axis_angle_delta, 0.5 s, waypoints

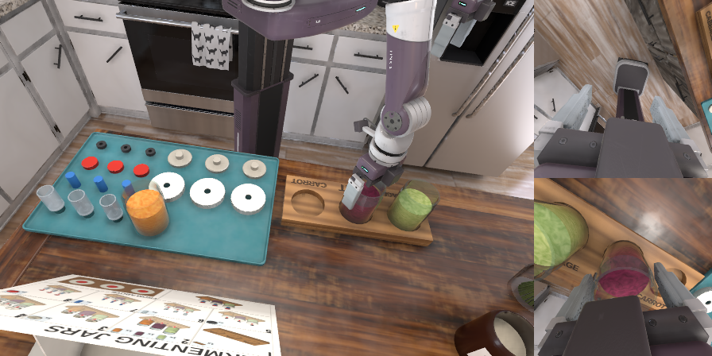R 503 -234 98, 1 0 -100, -10 -99 0, 94. L 385 152 299, 0 0 -100, 0 -100 0, 94. Base. Camera 664 -715 641, -46 45 -76, 63 77 8

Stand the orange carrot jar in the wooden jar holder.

right position: -0.5 -0.6 5.5; rotation: 0.00 -0.13 -0.99 1.0
left position: 0.0 0.0 0.0
base: 0.0 0.0 0.0
